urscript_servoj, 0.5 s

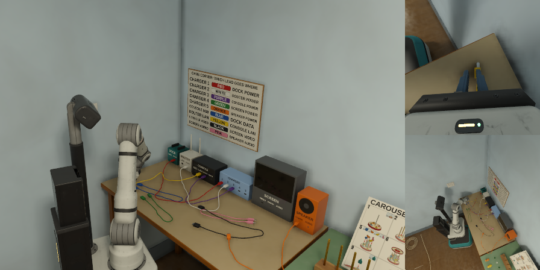R joints -61 18 115 42 48 -142, 199 474 27, -37 35 -86, 17 94 31, 17. Torso joints 282. Base. Camera -265 -1194 970, 46 81 -36, 87 -49 3
servoj([-1.0595, 0.3066, 2.0072, 0.7305, 0.8377, -2.4817])
rq_move(217)
set_torso([0.282])
set_base([0.000, 0.000, 0.0000])

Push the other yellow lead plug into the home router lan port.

servoj([-1.0762, 0.3542, 1.9423, 0.7217, 0.8439, -2.4525])
set_base([0.000, 0.000, -0.0003])
